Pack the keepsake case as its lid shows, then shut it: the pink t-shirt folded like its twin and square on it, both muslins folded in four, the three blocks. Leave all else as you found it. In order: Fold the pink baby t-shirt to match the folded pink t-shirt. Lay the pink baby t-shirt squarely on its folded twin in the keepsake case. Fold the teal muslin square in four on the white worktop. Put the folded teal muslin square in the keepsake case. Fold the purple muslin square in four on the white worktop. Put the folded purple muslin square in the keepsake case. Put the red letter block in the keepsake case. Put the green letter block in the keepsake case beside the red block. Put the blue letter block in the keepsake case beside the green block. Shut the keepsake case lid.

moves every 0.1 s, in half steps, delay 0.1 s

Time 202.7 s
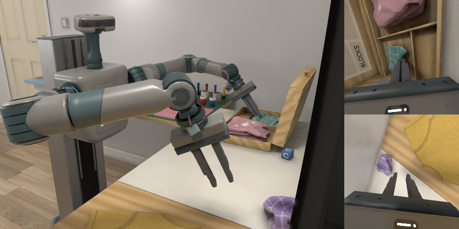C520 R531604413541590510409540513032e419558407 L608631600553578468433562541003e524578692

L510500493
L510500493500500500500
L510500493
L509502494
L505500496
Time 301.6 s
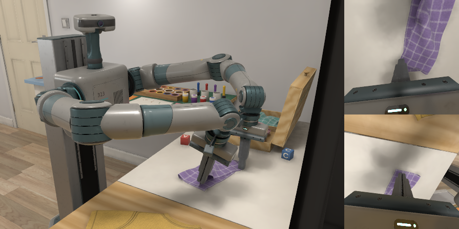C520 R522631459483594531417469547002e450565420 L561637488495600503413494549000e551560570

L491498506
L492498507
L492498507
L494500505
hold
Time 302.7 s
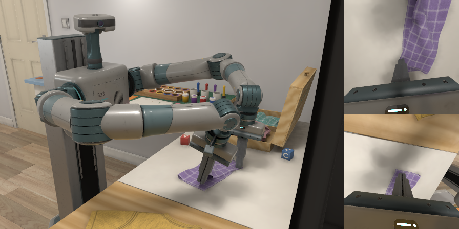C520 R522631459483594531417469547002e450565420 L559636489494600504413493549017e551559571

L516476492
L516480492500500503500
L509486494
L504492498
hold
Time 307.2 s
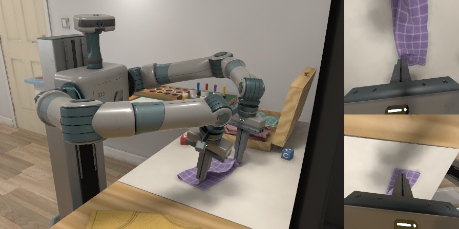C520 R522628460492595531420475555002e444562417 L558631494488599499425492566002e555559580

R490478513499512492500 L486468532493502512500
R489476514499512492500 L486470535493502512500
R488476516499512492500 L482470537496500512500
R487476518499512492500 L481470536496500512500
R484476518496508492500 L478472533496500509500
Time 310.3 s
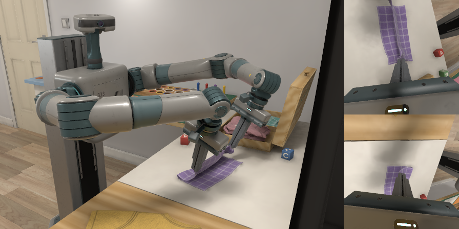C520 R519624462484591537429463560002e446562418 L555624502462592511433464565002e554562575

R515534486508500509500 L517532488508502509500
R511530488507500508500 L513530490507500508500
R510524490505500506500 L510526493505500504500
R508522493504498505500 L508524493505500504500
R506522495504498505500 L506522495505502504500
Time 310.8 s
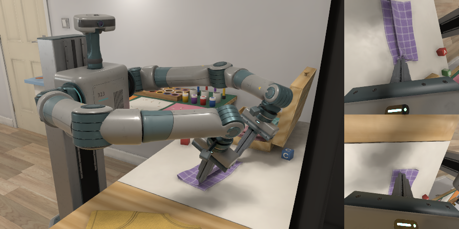C520 R522631459479588542431456557002e452568421 L558631499456588516436456563002e551569565

R504520498504500505500 L504520498504502505500
R501514498
R500504500 L499506502502500501500
hold
hold
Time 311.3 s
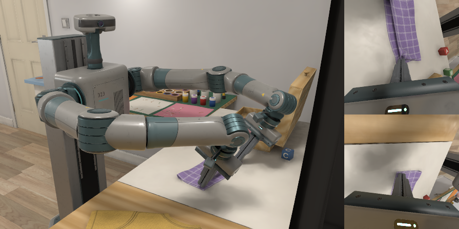C520 R523634459477587544432453556002e453571421 L559634498454587518437454562002e549572561

hold
L503498500
L506498499
R500498500 L508498499
R501498498500500500514 L507498498500500500514
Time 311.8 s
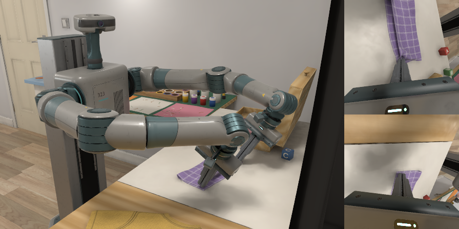C520 R523634459477587544432453556002e453571421 L560634497454587518437454562002e549572560

R504498495 L508498496
R506498495500500500522 L505496494500500500508
R509498494 L505496494
R509496494 L505496496
R509488494498500499500 L505488496498500499500
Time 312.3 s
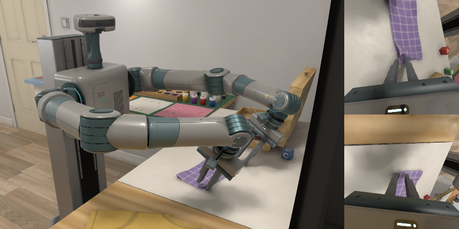C520 R524634457476587544432453556024e455571423 L562634496454587518437453562024e546573555

R508478493498500496500 L505478496498500496500
R506466495496500495500e505478506 L505464496496500495500
R504458495495500494500 L504458498496498495500
R496454495492496491500 L502458501497488488500
R486454492487490488500 L498462506498476483504
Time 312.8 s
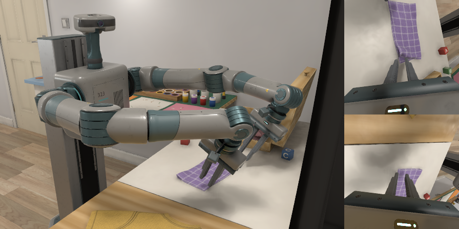C520 R526627456479589541430457557024e454566423 L564627494457589516434457562024e546568556

R474454488484488485500 L495464514497468478500
R464452485485486484500 L492464517497464478500
R454452478485486484500 L491468518497464478500
R448452476485486484500 L491472518497462478504e516452569
R445456474485486484500 L491478518497464478500
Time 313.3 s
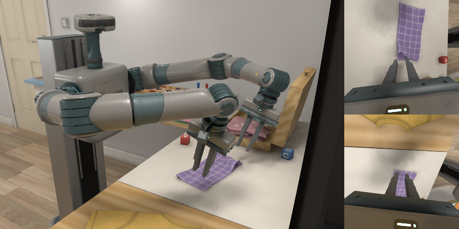C520 R518618451487595528420473554024e443557417 L563621497471595505414471543032e552557574

R444458475484486485500e435468476 L490482517498462479500
R442462474487486488500e438472479 L488490516499462484500
R442466474487486490500 L489494514501460488500
R439470474489486494500 L490498513503458492500
R439470474488486496500 L489498512502458494503
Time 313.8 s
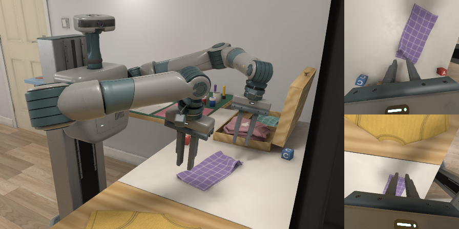C520 R506610446494598517413487547024e428551412 L561619500482598499403483515032e553550585

R436470475488486496500 L487498510502456494500
R433472472489486494500 L488498513504456495500
R429474472489486494500 L486498512504458495500
R427476470491486496500 L486498512504458495500
R426476469491486496500 L487498510503458492500
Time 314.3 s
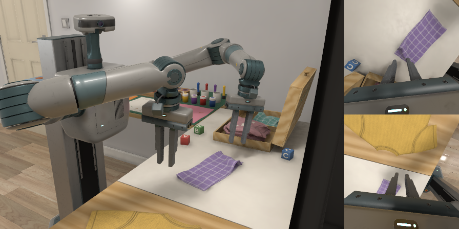C520 R491604439497600508408494538024e413550408 L558619502487599496402487483035e553546590

R424476468488486496500e428496489 L489498512503456492503
R423478470488486496500 L487498510502456494500
R421478468488484496500 L487498510504458495500
R418480466491482496500 L488498509502462497500
R418480463494480495500 L490500507501468498500e493484500
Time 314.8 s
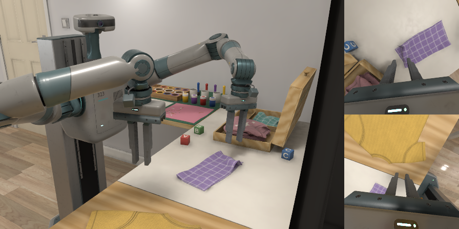C520 R475600432501600500404501527024e395551406 L556618504493600495412492452038e552541592

R413482463496480495500 L490504507501472498500
R410482463496480495500 L490506507500472500500
R406484459495480496500 L488508506500472500500
R404484458495478496500e404532505 L488510506500472500500
R401484456495478496500 L488510506500474500500
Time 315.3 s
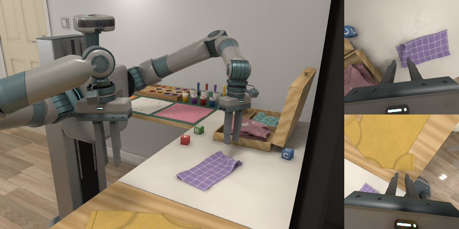C520 R455597423505600497401506512024e374558405 L553620505495600495425493434038e550538593

R404486458495480496500 L489510504500474500500
R432490471497486498500 L494506505500482500500
hold
L500500503
hold
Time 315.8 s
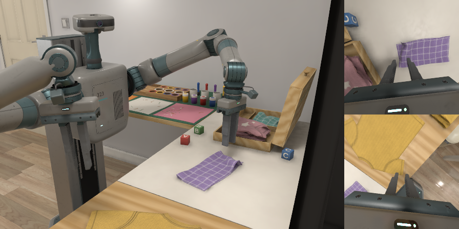C520 R442595417508600496400508502024e361564407 L552622506496600494433493426038e550537593

hold
L499498502500500500500
hold
L499498502
hold
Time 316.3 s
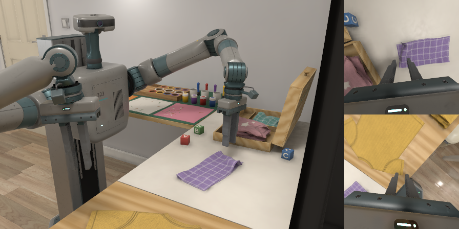C520 R442595417507600496400507502024e361564407 L552622506496600494433493426038e550537593

R501496506
hold
hold
R499498502
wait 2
L504516495
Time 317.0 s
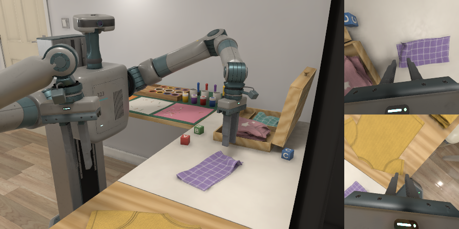C520 R442595417507600496400507502024e361563407 L552622506496600494433493426038e550537593

L507534490
R500498503 L509548484
L509550484
L506542489
L504534495
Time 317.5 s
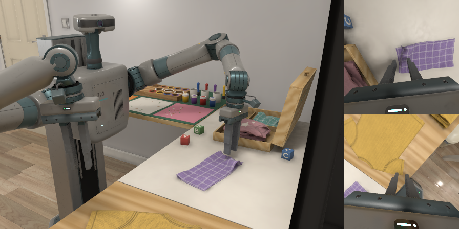C520 R442595417507600496400507502024e361563407 L554631502495600495433493426038e552542589

L502526501
L500524503
L500524503
L499524502500500500493
L497516500
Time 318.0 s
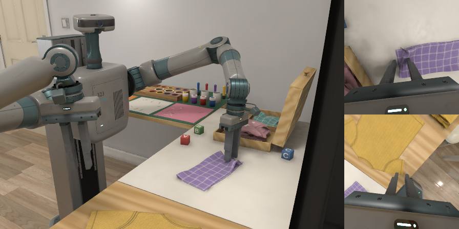C520 R442595417507600496400507502024e361563407 L554637502495600494433493426031e553546588

L496506499500500500494
L495502496
L494502495500500500494
L492502494
L494502495500500500490
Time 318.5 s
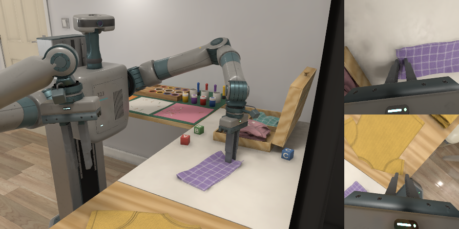C520 R442595417507600496400507502024e361563407 L553637501496600495433493426020e553546587

L494500495500500500490
L494502498500500500495
L492502497500500500495
L494502498
L492502497
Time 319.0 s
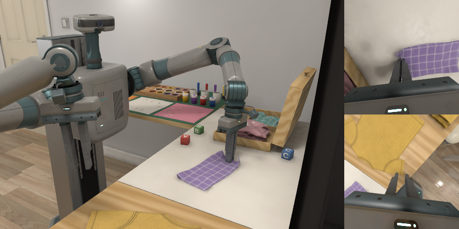C520 R442595417507600496400507502024e361563407 L552637500496600495433493426004e552546585

L494502495
hold
hold
hold
hold
L497488500
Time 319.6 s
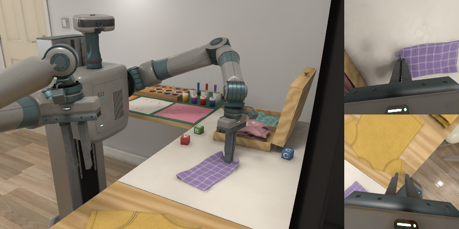C520 R442595417507600496400507502024e361563407 L552637499496600495433494426004e552546585

L497472500e494486498
L496458499e491478498
L494452495e488474496
L489450492502500497500
L487448488508500493500
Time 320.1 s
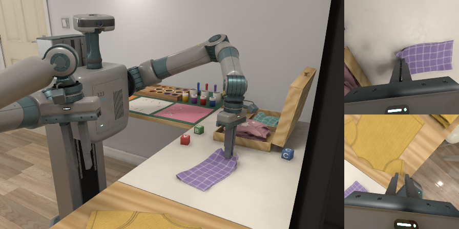C520 R442595417507600496400507502024e361563407 L551630498496600495433494426004e550541584

L482448481513500490500
L476448475514500488500
L472452471515500486500
L470456470515500486500
L467464468516500485500
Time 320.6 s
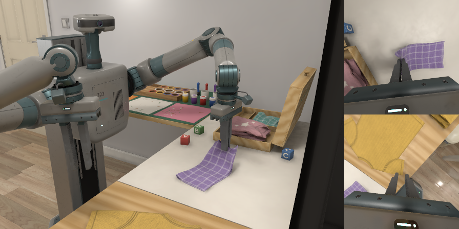C520 R442595417507600496400507502024e361563407 L546619492505600506433507426004e542533572

L465472466516500485500
L463482462516500485500
L462488461514500485500
L463494460514500485500
L463498460514500485500
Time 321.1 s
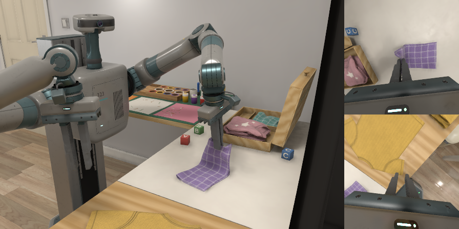C520 R442595417507600496400507502024e362563407 L538615484516597517435523428004e530530556

L460506460515500486500
L457514458514500488500
L458522459511500488500
L463528462511500488500
L470530467510500490500
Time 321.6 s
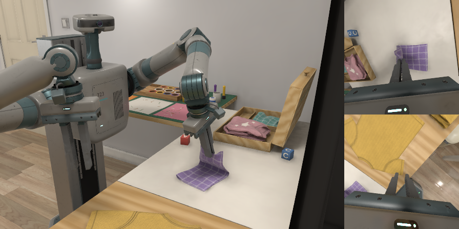C520 R442595417507600496400507502024e362563407 L529619474525593527438537431004e518534539

L475528474509500492500
L478528479505500494500
L482526481504500495500e485544464
L484526485504500495500e488544469
L485528486504500495500
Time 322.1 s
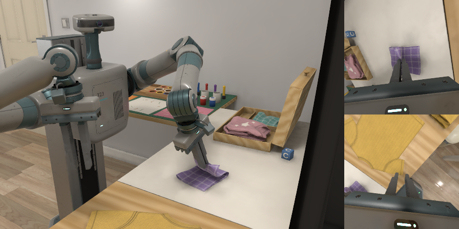C520 R442595417507600496400507502024e362563407 L524625469529590532440543433004e513542530

L488528489504500495500
L489526492504500495500
L490526493
L494524495
L495518496501500498500
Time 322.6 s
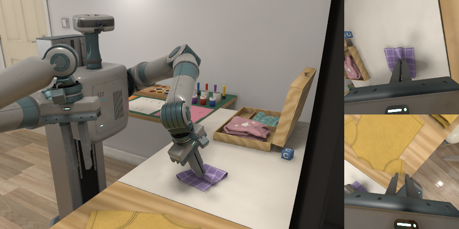C520 R442595417507600496400507502024e362563407 L522632466531589534441546434004e510547525

L497508500
hold
hold
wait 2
L497498500
L496498499500500500515
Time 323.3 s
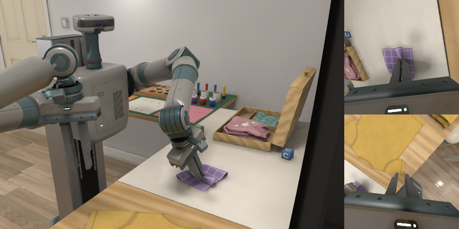C520 R442595417507600496400507502024e362563407 L522633466532588535441547434004e509548524

L494498495
L492498494
Le500520493
L496498499e510526497
L499498502499500502509e518532499
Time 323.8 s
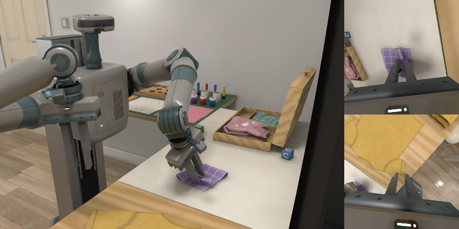C520 R442595417507600496400507502024e362563407 L521633465532588535441547434019e509551523

L497498500e512528497
L494496498500500500500e500522493
L490496493
L487494488
L485494486
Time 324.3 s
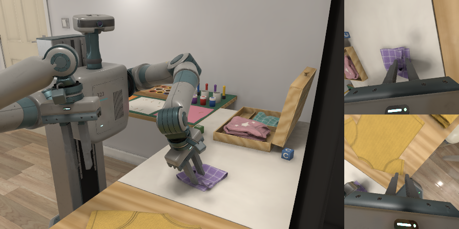C520 R442595417507600496400507502024e362563407 L520633464531588535441547434028e509554523

L484492488
L486484489496500502500e493508492
L490472493492500507503
L495462496488500509500
L497454500487500510504
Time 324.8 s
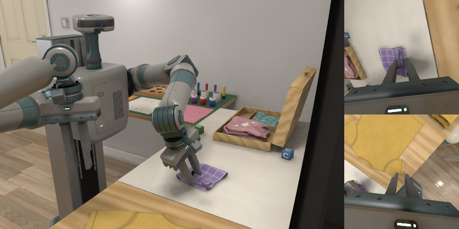C520 R442595417507600496400507502024e362563407 L517629461530590533440544433031e509553523

L502450507485500514500
L514452518481500518505
L528458533476500522500
L540464547475500524503
L544476561472500524500
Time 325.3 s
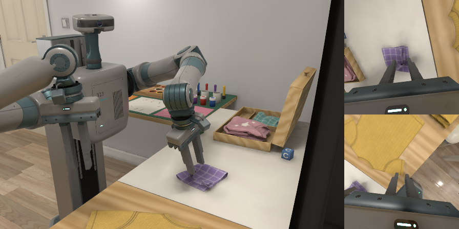C520 R442595417507600496400507502024e362563407 L520620464519596520436527428043e523545537

L544488565471500526503
L544500571470500527500
L545510576471500528500
L536510565478500523500
L522506541
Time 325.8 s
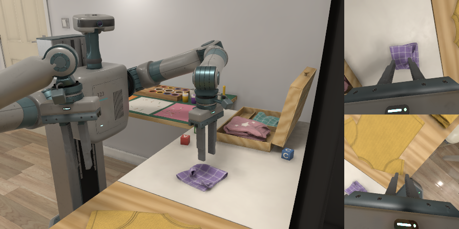C520 R442595417507600496400507502024e361563407 L530619478500600498433498426046e546548566

hold
hold
L499498502500500500500
hold
L498500499500500500485
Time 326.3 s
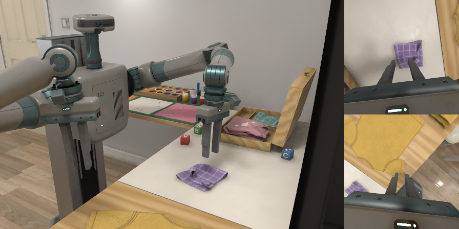C520 R442595417507600496400507502024e361563407 L532620481496600495433493426046e548549569

L483508480501500498500
L468516459504500495478
L461522448505500494500
L462526451506500495484
L469528464506500495500
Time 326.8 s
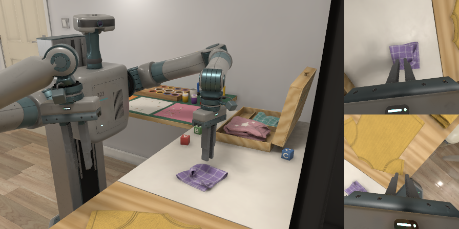C520 R442595417507600496400507502024e361563407 L527623474498600497433496426001e543550559

L476532475
L484536485502500497500
L489542492
L491540496
L491534498
